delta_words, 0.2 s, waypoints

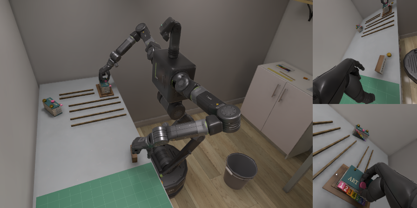R -373 895 1465, 0 100 0, -92 0 -38, 15, tips 15 27 124, 24 55 126, 6 58 125, -10 40 59, -21 40 54. L -27 844 684, 0 100 0, 89 0 -46, 52, tips 15 -1 124, 15 -93 125, 6 -44 74, -9 -40 66, -21 -39 60. Base. Camera 1811, 4 61 80, 100 -6 0

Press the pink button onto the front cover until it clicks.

R right 1 down 1 away 1 tipaway 0 close 15t501513497i498494498m499493498r500501498l500501499 L right 0 open 1t500500500i500500500m500500500r500500500l500500500 B500500500
